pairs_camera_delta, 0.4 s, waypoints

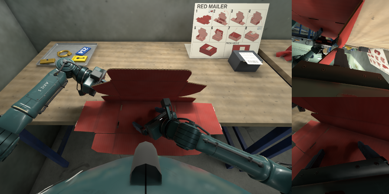R 4 81 558, -53 -13 84, 78 -46 42, 106. L -113 -24 556, 90 40 19, 20 -74 65, 0. Base. Head 0 48. Camera 1266, 0 -67 -74

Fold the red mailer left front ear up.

R: position x=+1 y=+6 z=+6 rotation rx=-1.1 ry=+0.7 rz=-0.4 | L: position x=+2 y=+28 z=+9 rotation rx=+1.8 ry=-1.8 rz=+9.7 | base forward=+0 left=+0 turn_left=+0.0 | head pan=+0.1 tilt=-0.1
